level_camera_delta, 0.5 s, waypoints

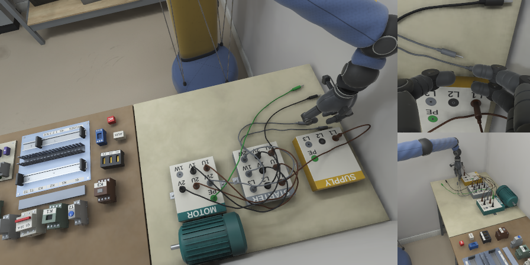R 362 781 367, 0 100 -1, 98 0 20, 25, tips 0 -24 159, 15 22 160, -15 23 160. Camera 846, -8 92 39, 100 9 0

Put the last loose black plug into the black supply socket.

R501527496484500508499t500499501i500500500m500500500
